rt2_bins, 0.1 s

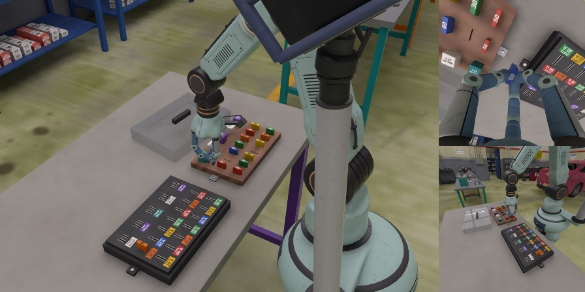R 348 -52 109, -1 -1 -100, 0 100 -1, 3, tips 0 -12 145, 6 7 143, -3 7 143. Base. Camera -170 766 904, 40 -68 -62, -86 -51 0

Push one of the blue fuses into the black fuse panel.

0 129 147 128 128 128 128 173 128 128 128 128 128 128 128 128 128 128 128 128
